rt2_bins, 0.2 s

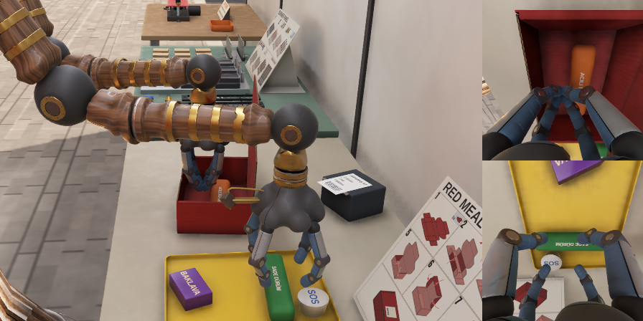R 713 -405 81, -1 0 -100, 75 66 0, 84, tips 0 -52 179, 51 0 179, 0 52 179, -51 0 178. L 595 -11 69, 0 0 -100, 79 61 0, 3, tips 0 11 180, 11 -1 181, 0 -12 181, -11 -1 180. Base. Camera 486 -1291 705, 14 90 -41, 99 -14 3

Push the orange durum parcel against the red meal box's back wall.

0 128 127 102 128 128 128 145 128 128 128 128 128 128 128 128 128 128 128 128 128 126 108 128 128 128 255 128 131 128 132 128 128 128 124 129 125 129 128 128 128 128
